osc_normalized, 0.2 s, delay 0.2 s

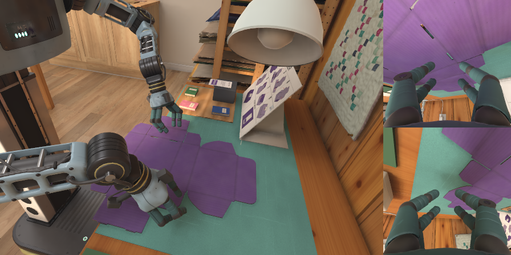R 562 -205 796, 44 30 -85, -48 87 6, 27, tips 19 -22 131, 19 22 131, -19 22 131, -19 -22 131. L 449 123 773, 40 -27 -87, 56 83 0, 43, tips 19 30 131, 19 -30 131, -19 -30 131, -19 30 131. Base. Camera 642 -495 1246, -14 79 -59, 97 22 7

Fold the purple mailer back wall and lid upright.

[0.085, -0.003, 0.020, 0.178, -0.092, 0.184, 0.82, 0.000, 0.003, -0.004, 0.000, -0.017, -0.006, 0.000, -0.017, -0.003, 0.000, 0.017, -0.003, -0.116, -0.112, -0.053, -0.143, -0.098, -0.292, 0.04, 0.000, 0.008, 0.000, 0.000, -0.008, 0.000, 0.000, -0.008, 0.000, 0.000, 0.009, 0.000, 0.000, 0.000, 0.000]
